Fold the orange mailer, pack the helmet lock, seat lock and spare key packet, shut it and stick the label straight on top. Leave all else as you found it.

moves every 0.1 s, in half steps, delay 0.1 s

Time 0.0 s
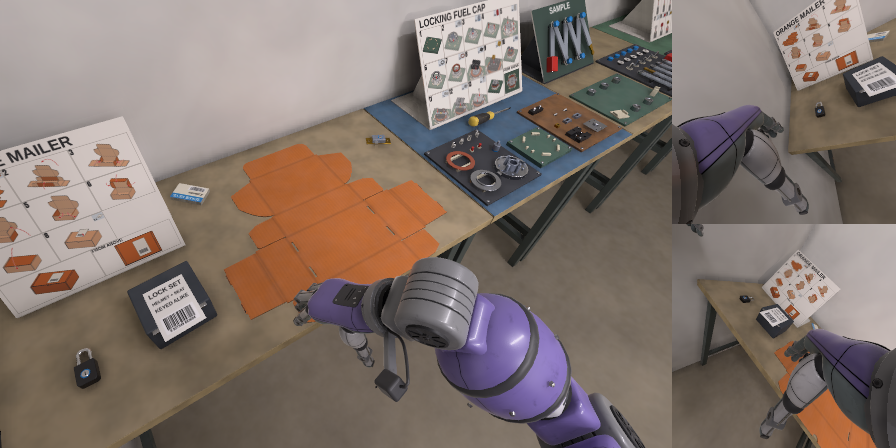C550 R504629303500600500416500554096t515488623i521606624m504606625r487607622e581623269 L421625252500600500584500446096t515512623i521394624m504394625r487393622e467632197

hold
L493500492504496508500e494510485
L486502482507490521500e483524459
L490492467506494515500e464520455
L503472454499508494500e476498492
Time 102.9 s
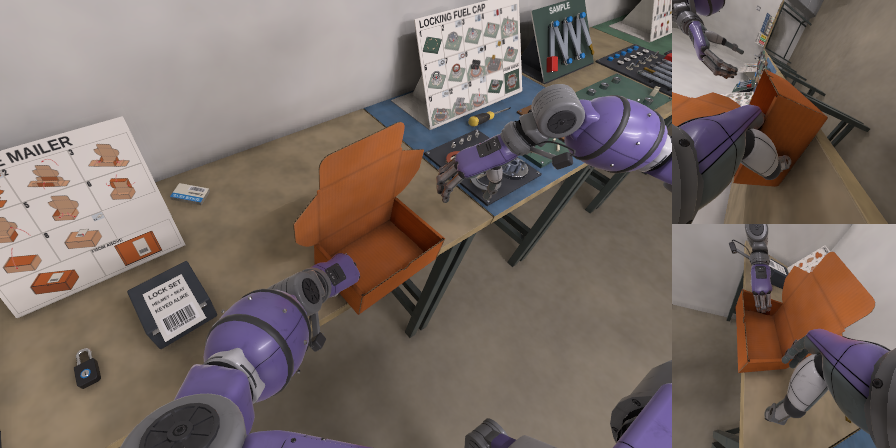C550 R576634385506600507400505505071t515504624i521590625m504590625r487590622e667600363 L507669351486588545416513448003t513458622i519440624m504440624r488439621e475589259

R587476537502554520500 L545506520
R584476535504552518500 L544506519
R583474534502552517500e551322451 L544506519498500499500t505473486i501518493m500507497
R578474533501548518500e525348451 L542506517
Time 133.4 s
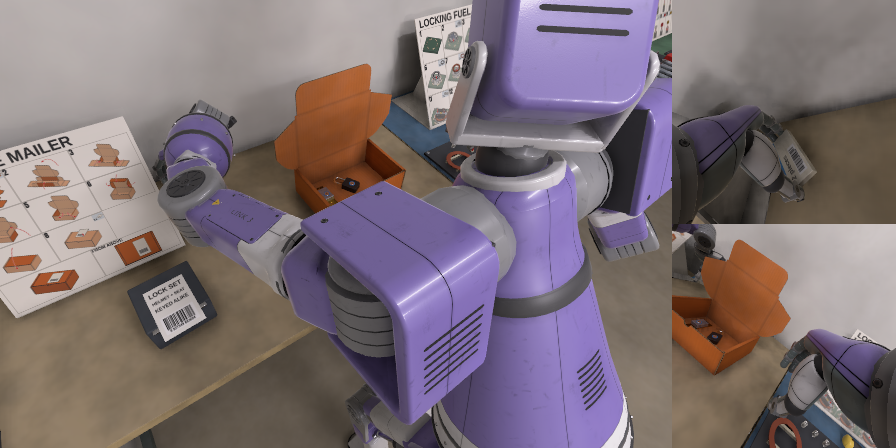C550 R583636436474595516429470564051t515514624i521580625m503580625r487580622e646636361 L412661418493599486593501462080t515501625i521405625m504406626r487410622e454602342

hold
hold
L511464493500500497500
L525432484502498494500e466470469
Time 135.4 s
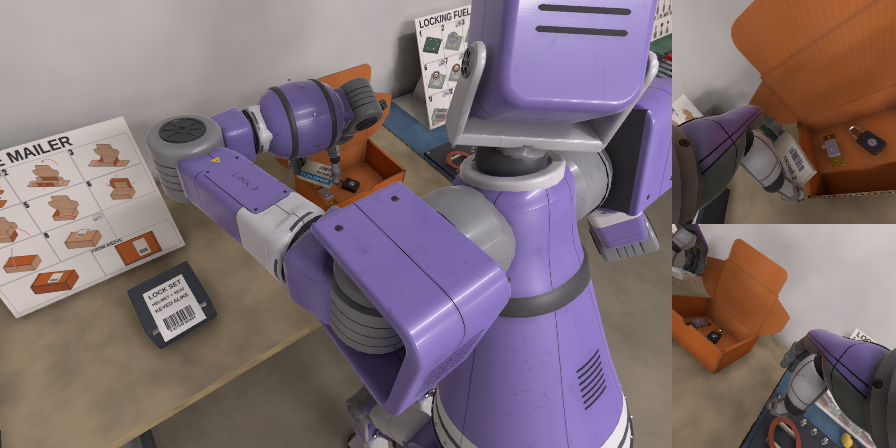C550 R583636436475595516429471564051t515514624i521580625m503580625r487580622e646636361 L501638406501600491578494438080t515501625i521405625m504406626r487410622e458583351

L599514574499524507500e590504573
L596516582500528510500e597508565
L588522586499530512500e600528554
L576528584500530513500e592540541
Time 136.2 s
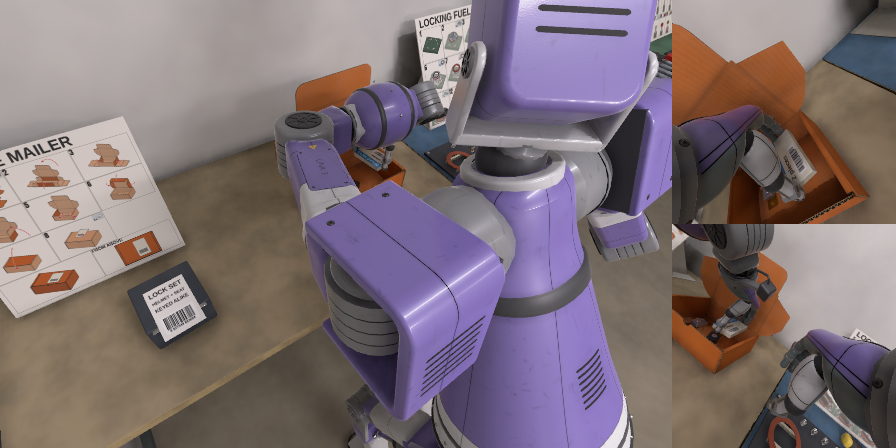C550 R584636436475595515429471564051t515514624i521580625m503580625r487580622e646636361 L530652433487599491557500418080t515501625i521405625m504406626r487410622e491594369

L497580500e512570481
L497568500e512558481
L498552499
L498536499
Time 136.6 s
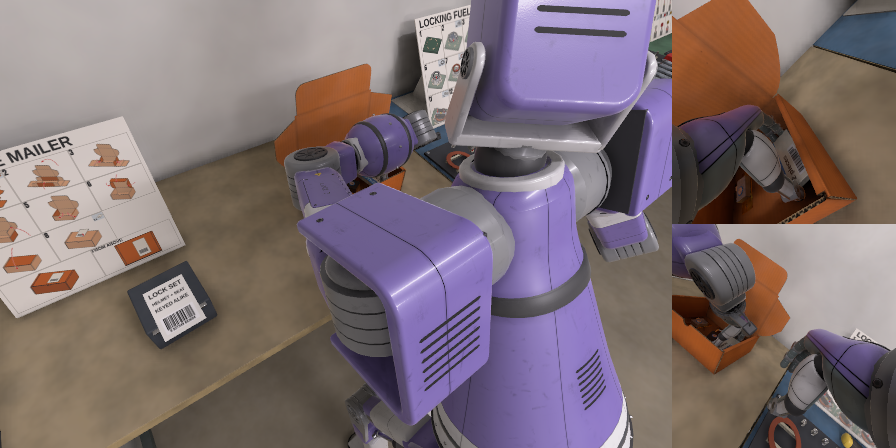C550 R583636436474595516429471564051t515514624i521580625m503580625r487580622e646636361 L530667434487599491557500418080t515501625i521405625m504406626r487410622e495609366

L498520499
L500508500
hold
hold
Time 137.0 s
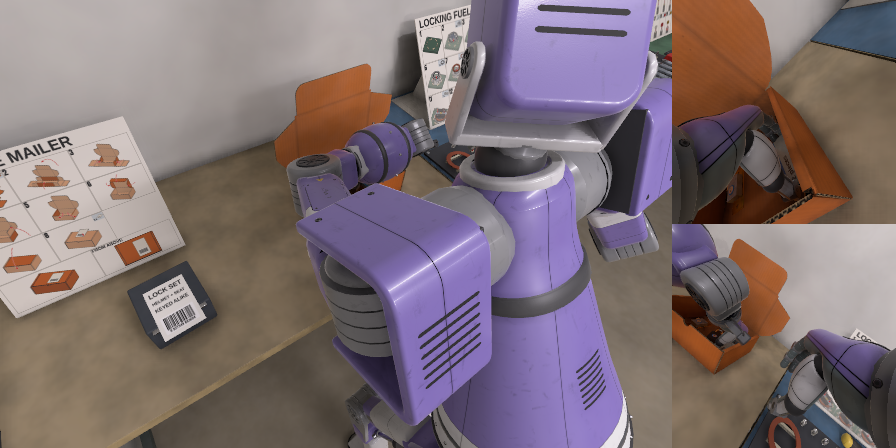C550 R583636436474595516429471564051t515514624i521580625m503580625r487580622e646636361 L530671434487599492557501418080t515501625i521405625m504406626r487410622e496612365

Lt501487501i499508501m500504500r500502500
Lt500496501i500503501m500501500r500501500
Lt500501500i500499500m500499500r500499500
Lt500501500i500499500m500498500r500498500
Lt500501500i500498500m500498500r500497500
Lt500502500i500498500m500497500r500497500
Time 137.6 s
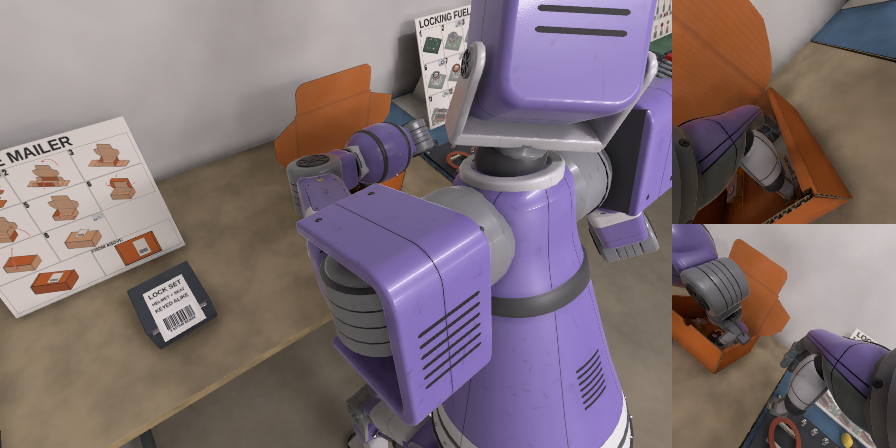C550 R583636436474595516429471564051t515514624i521580625m503580625r487580622e646636361 L530671434487599492557501418084t515503625i521403625m504405626r487409622e496612365

Lt500505500i500495500m500493500r500493500
Lr500489500
hold
Lt500501500
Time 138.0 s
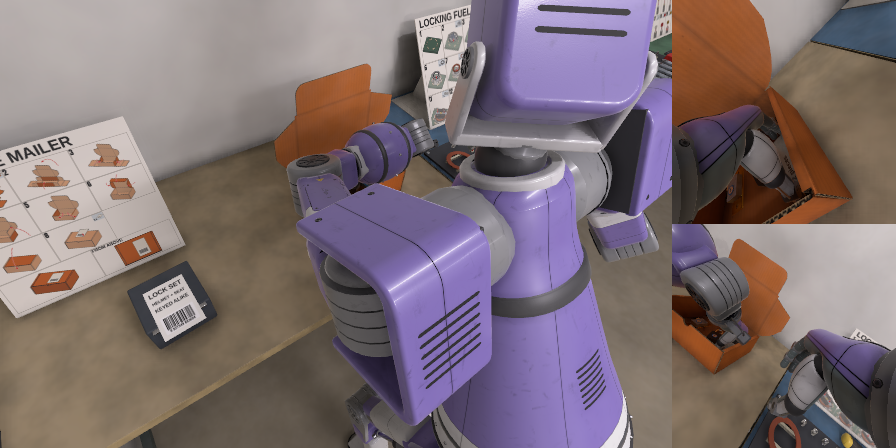C550 R583636436474595516429471564051t515514624i521580625m503580625r487580622e646636361 L530671434487599492557501418095t515508624i521397625m504398626r487399622e496612365

L500496500
L500480500
L500458500
L500426500
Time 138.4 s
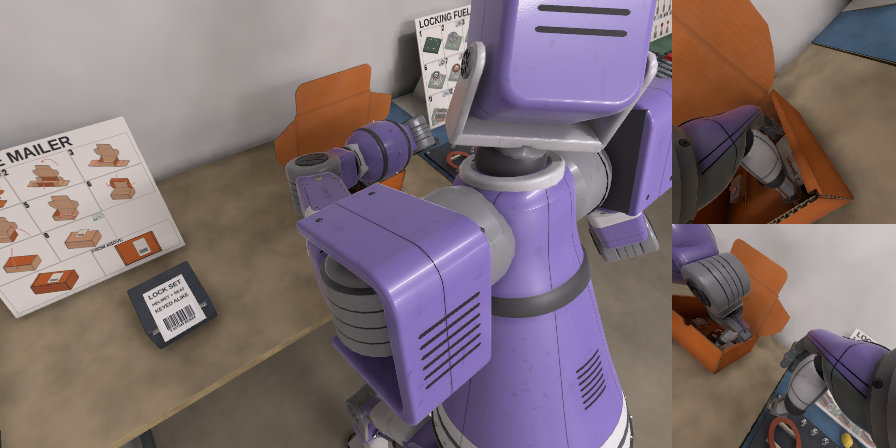C550 R583636436474595516429471564051t515514624i521580625m503580625r487580622e646636361 L530668434487599492557501418096t515509624i521397625m504398626r487397622e496611365

L500404497
L494398485500502503500e471448511
L485410468504506505500e455436506
L466438436507512511500e429450488
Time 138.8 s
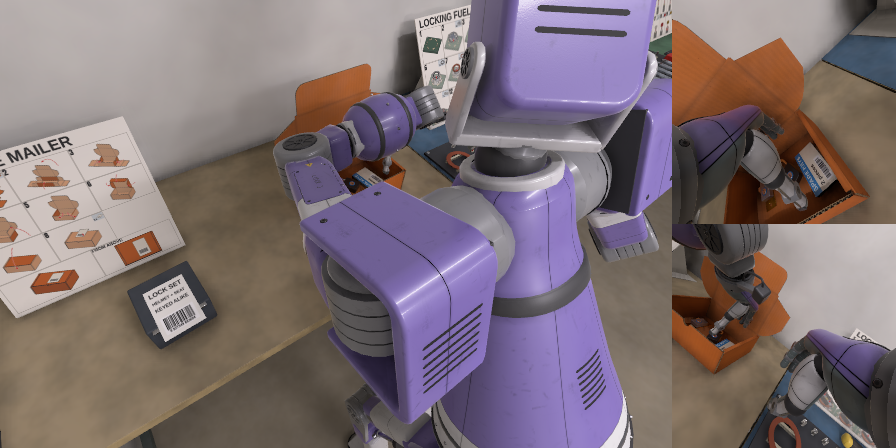C550 R583636436474595515429471564051t515514624i521580625m503580625r487580622e646636361 L529649432486599493556502417096t515509624i521397625m504398626r487397622e491603367

L448464407509518517500e407474466
L431480396512518517500e400490450
L420478405514516511500e393486435
L404474425513512503500e387480417
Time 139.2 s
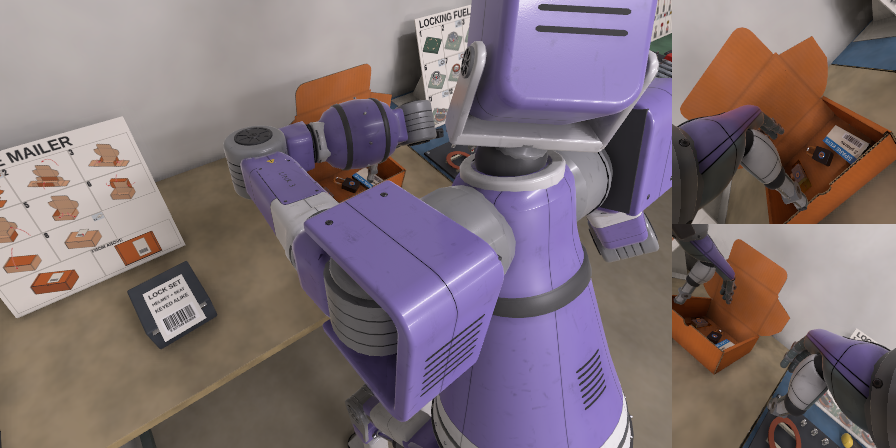C550 R583636436474595516429470564051t515514624i521580625m503580625r487580622e646636361 L517640414475597505545516412096t515509624i521397625m504398626r487397622e473596361

L389472444514510495500e384480395
L386486452515504487500e391492373
L396500452515498481500e410510362
L434504464509496485500e448516401
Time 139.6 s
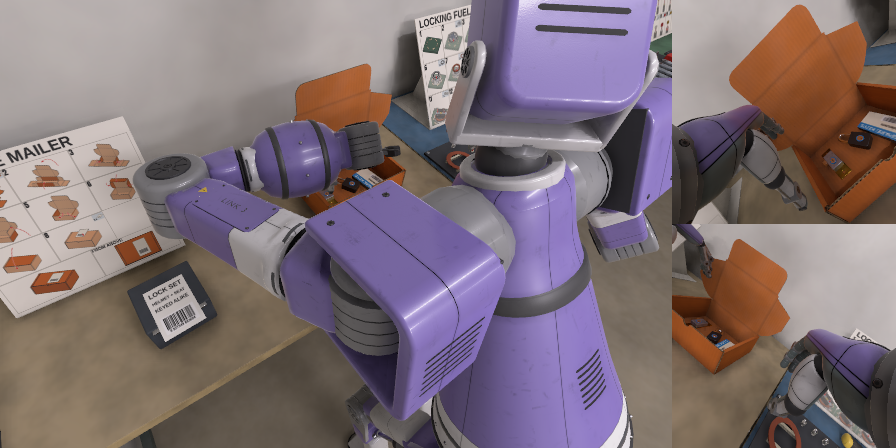C550 R583636436474595516429470564051t515514624i521580625m503580625r487580622e645636361 L495636402481597518541524412096t515509624i521397625m504398626r487397622e449593339

L470504480
L495504494500498497500
hold
hold
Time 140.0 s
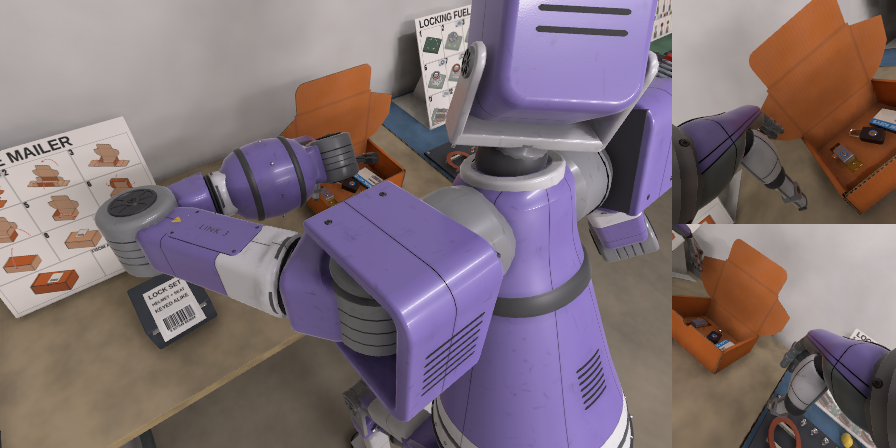C550 R584636436474595516429471564051t515514624i521580625m503580625r487580622e646636361 L489637398487597520544524413096t515509624i521397625m504398626r487397622e442595325

hold
B498498500
B494493500
B488485500
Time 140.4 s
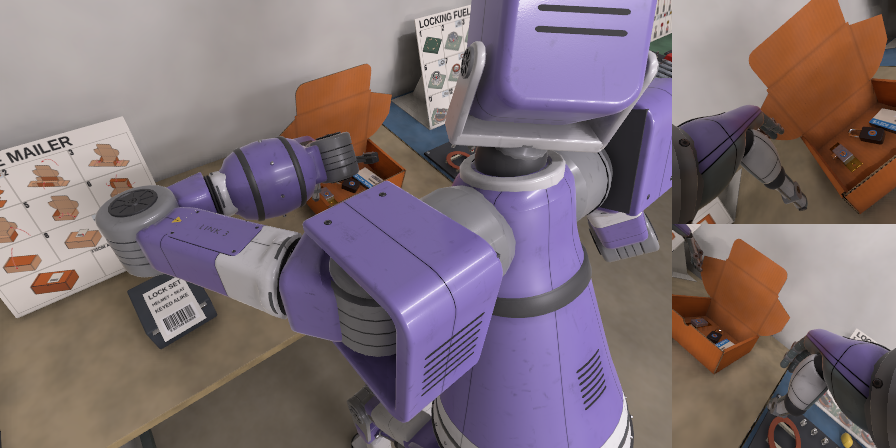C550 R584636436475595516429471564051t515514624i521580625m503580625r487580622e646636361 L489637398487597520544523413096t515509624i521397625m504398626r487397622e443595325

B482478500
B476472499
B473469499
B472468499
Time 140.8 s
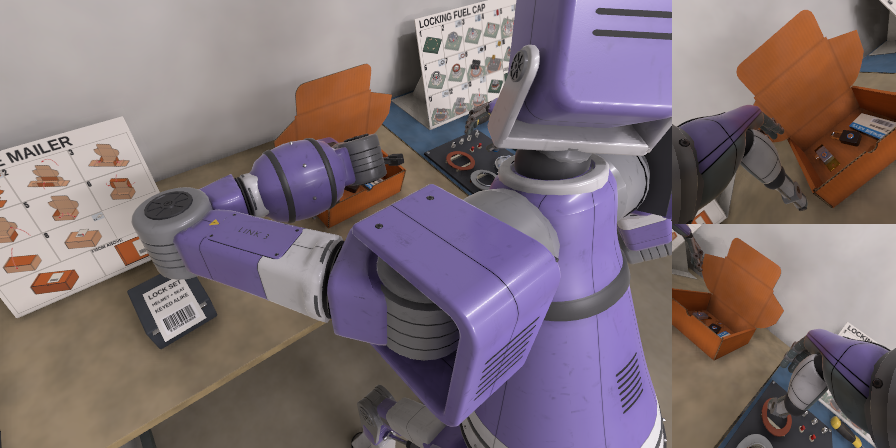C550 R597636435475595516429471565051t515514624i521580625m503580625r487580622e657636360 L502637397487597520544523413096t515509624i521397625m504398626r487397622e454595324

B473468500
B475470500
L500500500 B480475500
B485482499
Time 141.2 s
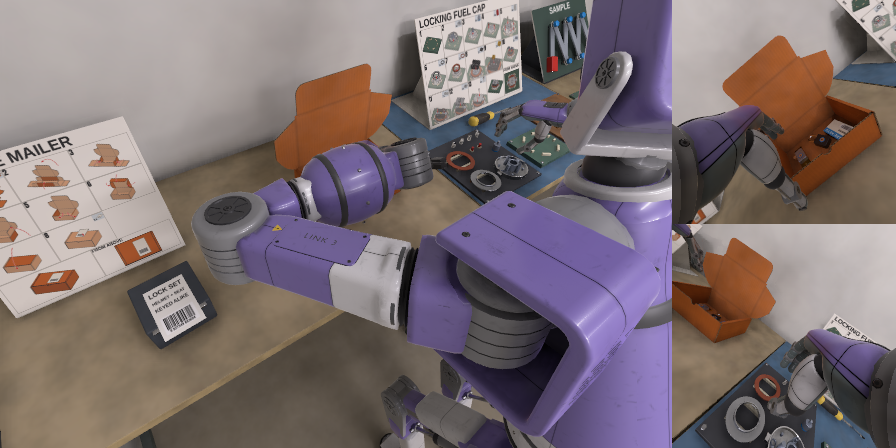C550 R615636433474595516430470565051t515514624i521580625m503580625r487580622e675636358 L520637395487597520544524413096t515509624i521397625m504398626r487397622e472595323

B490489499
hold
hold
hold
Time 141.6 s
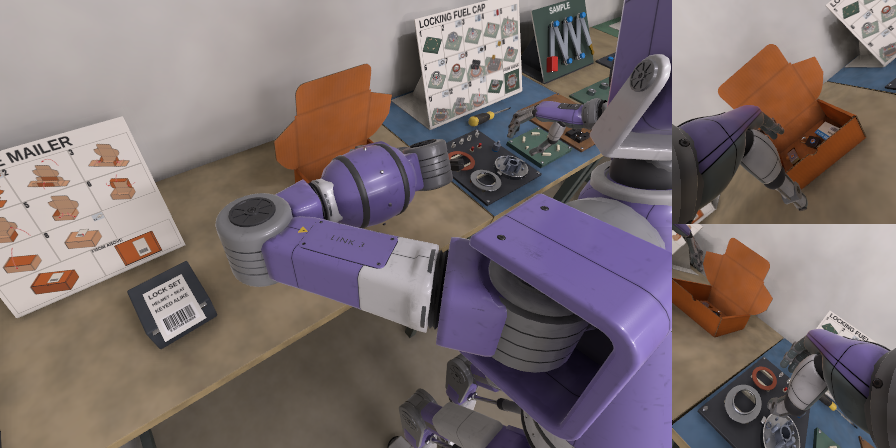C550 R621636433474595516430470565051t515514624i521580625m503580625r487580622e682636357 L526637395487597520544524413096t515509624i521397625m504398626r487397622e479595322

hold
hold
hold
hold
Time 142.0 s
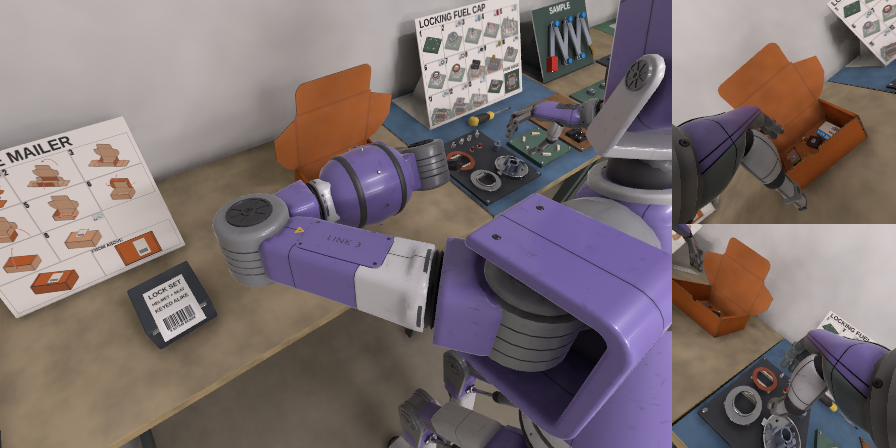C550 R620636433474595516430471565051t515514624i521580625m503580625r487580622e682636357 L525637395487597520544524413096t515509624i521397625m504398626r487397622e478595322

R454488523490502503500t500501500i500499500m501499500r500498500 L479492504501494496500t500498501r500501500
R412476545482504504500t500502500m501500500r500495500 L460484509502488491500t500495500i500503500m500504499r500505500
R396470556479506504500t500508500i500496500m500498500 L450482512500486490500m500504500
R394470555479506507500t500504500i500495500m500495500r500496500e462462627 L451480510500486490500i500504500m500505500r500505500
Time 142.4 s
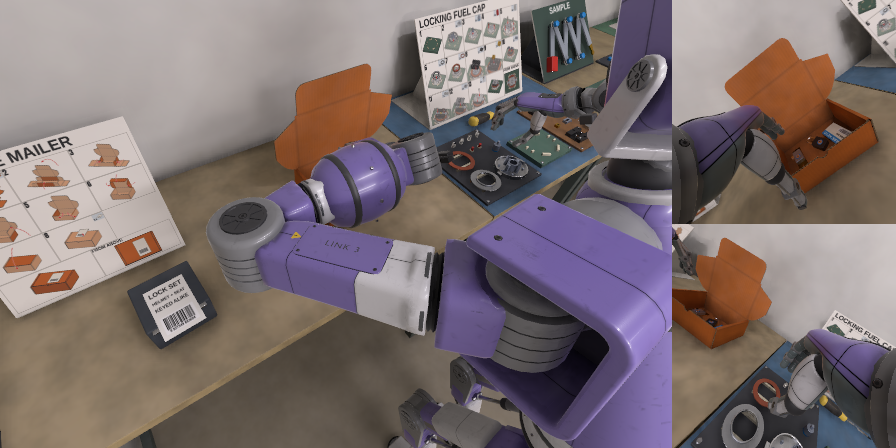C550 R608633438473596508431475568049t515515624i521579625m504580625r487577622e681633369 L520635396490598520550522416091t515507624i521400626m504400625r487400622e477594319

R391470555479506507500t500504500i500495500r500496500e443466623 L453478509501488488500i500504500m500505500r500504500
R396470553479506507500t500503500i500495500m500495500r500496500e427472608 L453480509501490488500t500497499i500505500m500505500r500505500
R393470556479506507500i500496500m500496500e407478597 L450478509504490488500t500499499i500504500m500504500r500504500
R390470557478506508500t500503500m500496500e391484585 L451478510504490488500t500496500i500504500m500505500r500505500
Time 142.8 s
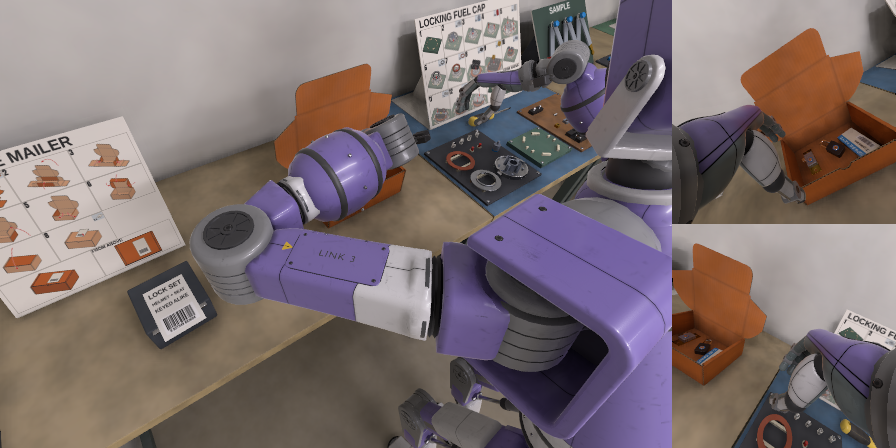C550 R586627449470595494435484574037t515521624i521572625m504574625r487572622e670626395 L510630398496598520558518421081t515502624i521406626m504406625r487406622e475592314

R389470555478506508500t500504500i500498500m500499500e382484573 L451480510503492487500t500495500i500504500m500504500
R390470554479506507500t500501500i500499500m500499500e379478561 L451478510503492487500t500495500i500504500m500505500r500505500
R393470553479506507500t500503500i500498500m500499500 L453478509505494486500t500495500i500504500m500504500
R393470553479506507500t499500500i501500500 L450478509505496486500t500495500i500504500m500505500r500505500
